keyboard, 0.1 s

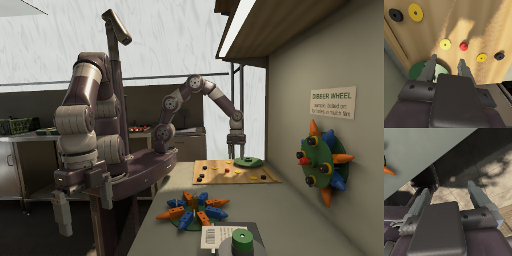R -255 256 408, 1 100 -1, -43 0 -91, 94. L 227 314 990, -1 100 -1, -93 -1 36, 54. Base. Camera 403, -1 15 99, 100 4 0

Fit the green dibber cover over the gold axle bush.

L> d19 f3 w20 q5
